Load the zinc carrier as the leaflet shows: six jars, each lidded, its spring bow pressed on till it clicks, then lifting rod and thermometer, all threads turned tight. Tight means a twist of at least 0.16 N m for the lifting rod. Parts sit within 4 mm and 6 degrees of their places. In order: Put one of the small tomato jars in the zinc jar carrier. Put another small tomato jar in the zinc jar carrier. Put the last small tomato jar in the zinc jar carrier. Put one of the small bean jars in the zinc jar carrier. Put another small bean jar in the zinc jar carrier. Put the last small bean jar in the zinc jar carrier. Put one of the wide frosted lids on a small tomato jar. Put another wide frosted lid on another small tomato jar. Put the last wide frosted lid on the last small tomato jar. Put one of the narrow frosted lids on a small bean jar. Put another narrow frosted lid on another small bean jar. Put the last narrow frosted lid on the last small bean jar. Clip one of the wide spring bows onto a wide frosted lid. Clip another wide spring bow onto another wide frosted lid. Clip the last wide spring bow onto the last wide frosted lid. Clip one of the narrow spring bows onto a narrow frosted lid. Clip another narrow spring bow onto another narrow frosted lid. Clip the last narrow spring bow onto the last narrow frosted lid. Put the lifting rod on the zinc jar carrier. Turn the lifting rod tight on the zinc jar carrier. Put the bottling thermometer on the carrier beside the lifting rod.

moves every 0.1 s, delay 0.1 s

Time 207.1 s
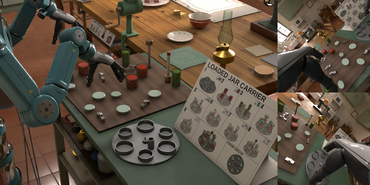C532 R468698596500600500593500537096t515488623i521606624m504606625e425684525 L427688663500600500407500463096t515512623i521394624m504394625e357693666

hold
B501504505
B504514517
B508528532
B512542547
B514551558
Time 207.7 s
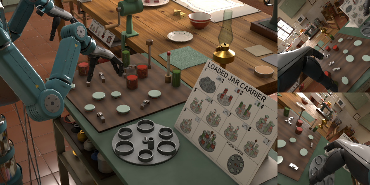C532 R467698611500600500590500543096t515488623i521606624m504606625e427684535 L421687675500600500410500457096t515512623i521394624m504394625e353693672

B514556564
B514558566
B514555563
B513548556
B510538544
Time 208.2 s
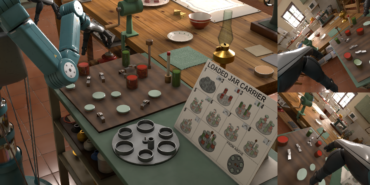C532 R453698668500600500577500563096t515488623i521606624m504606625e433684583 L392688720500600500423500437096t515512623i521394624m504394625e328693699

B507526530
B503512514
hold
hold
hold
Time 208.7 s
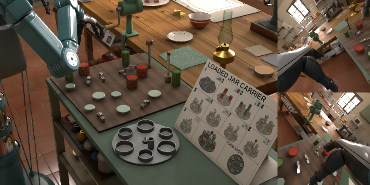C532 R445698685500600500572500569096t515488623i521606624m504606625e431684604 L381688732500600500428500431096t515512623i521394624m504394625e316693708

hold
hold
hold
hold
hold
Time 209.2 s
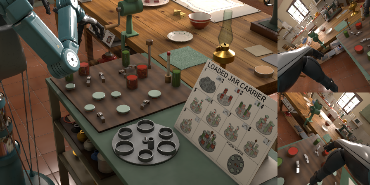C532 R446698684500600500572500569096t515488623i521606624m504606625e431684603 L382687732500600500428500431096t515512623i521394624m504394625e316693708

Re501503502 Le503502502
hold
Re502505503 Le506505503
hold
hold
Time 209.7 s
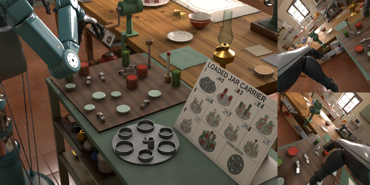C532 R445698685500600500572500569096t515488623i521606624m504606625e432685604 L382688732500600500428500431096t515512623i521394624m504394625e318694709

hold
hold
hold
Le508504486
R500500500 Le515506474
Le518506471
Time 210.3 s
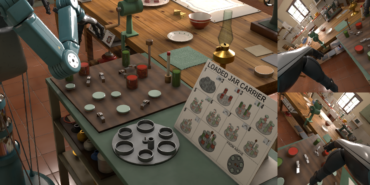C532 R445698685500600500572500569096t515488623i521606624m504606625e432686604 L382687732500600500428500431096t515512623i521394624m504394625e319695707

Le516504476
Le513502483
hold
hold
hold
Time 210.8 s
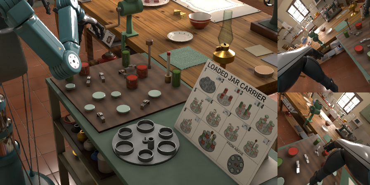C532 R445698685500600500572500569096t515488623i521606624m504606625e432687605 L382688732500600500428500431096t515512623i521394624m504394625e326697697

R498506504500498500500t500504501i500496501m500496500 L490500505e500501493
R496511509500495500500t500510501i500490501m500490500 L483500509e500502489
R493516513500493500500t500510501i500488501m500488500 L487501508e500501492
R493518514500492500500t500511500i500490500m500488500
R496513509t500513501i500493501m500497500
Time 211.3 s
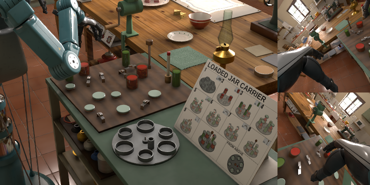C532 R444702688500600500568500573085t515497624i521596626m504597625e432688605 L377688734500600500428500431096t515512623i521394624m504394625e326697694

Rt500501500i500499500m500499500 L500500499
R499500501501499500500t500506500i500497500m500497500
Rt501519499i500488500m500491500
R500500500500500500500t500501500i500501500m500499500
Rt500493500i500504500m500501500 L500501501
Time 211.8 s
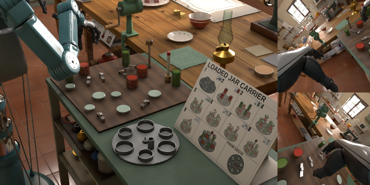C532 R443705690500600500564500577056t516514625i521584626m504587625e431688605 L377688734500600500428500431096t515512623i521394624m504394625e326697694

R500499500i500507499 L500503501
R500499500i500502499e503505503 L501506500e502506500
R500499500e505509505 L501510500e504511501
Re505512507 L501514501500500501500e504514501
Re505512509 L501517501499500501500e502515501
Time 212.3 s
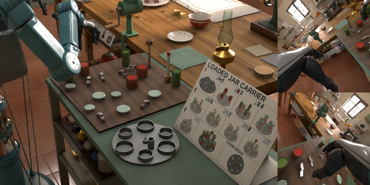C532 R443705690500600500565500576072t515503625i521590625m504590625e432690606 L377690734500600500428500431096t515512623i521394624m504394625e326700693

Re506514510 L501520501499500501500e501518501
R500499500e507516512 L501523501e501520501
Re508517513 L501525501499500501500e501522501
Re508517514 L501526501e501523501
Re509516515 L501526501499500501500e501523501
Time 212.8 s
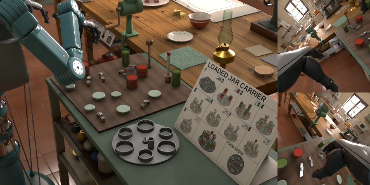C532 R443705690500600500565500576072t515503625i521590625m504590625e435697611 L378701735498600498428498431096t515512623i521394624m504394625e327709694

Re509516516 L501526501499500501500e501523501
Re508516517 L501526501499500502500e501522501
Re508514516 L501525501e501521501
R500500500e517506511 L501523501499500501500e501520501
Re528495504 L501521501498500501500e501518501
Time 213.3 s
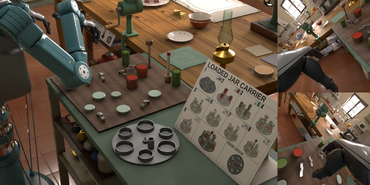C532 R443705690500600500565500576072t515503625i521590625m504590625e439706619 L378715735496600497428495431096t515512623i521394624m504394625e327721694

R500501500e531489500 L501518501e501515501
Re524490499 L501514500e501512500
R500501500e516494500 L500510500e500509500
Re508497500 L500506500500500501500
hold
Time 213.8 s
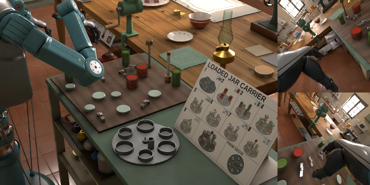C532 R443705690500600500565500576072t515503625i521590625m504590625e452703621 L378723736495600495428493431096t515512623i521394624m504394625e327728694

hold
hold
R498508506500497500500e503498496 L496501510500498499500e493501509
R494516513500493500500e505496494 L491501521501496498500e486501520
R491525520500489500500e501501496 L486500533502494498500e477500533
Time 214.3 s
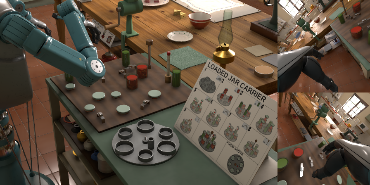C532 R442707692500600500562500578072t515503625i521590625m504590625e454701620 L377724738495600495429493430096t515512623i521394624m504394625e325729698

R488531525500486500500e495507498 L483500541502493499500e471497542
R486537528500484501500 L481500546501492499500e468493543
R485539530500483501500 L481500548501491498500e475492533
R487537527501485500500 L482500545502491498500
R489533523501487500500 L483500541502493498500
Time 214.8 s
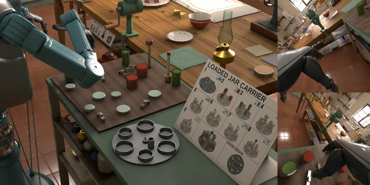C532 R436722704500600499543501590072t515503625i521590625m504590625e451704620 L369724758497600497438496422096t515512623i521394624m504394625e313727715

R493526516501491500500 L487500531502495498500
R495518510501494500500 L490500522502496499500
R497509504 L495500511
R499503501 L498500504501499500500
R500501500500500500500
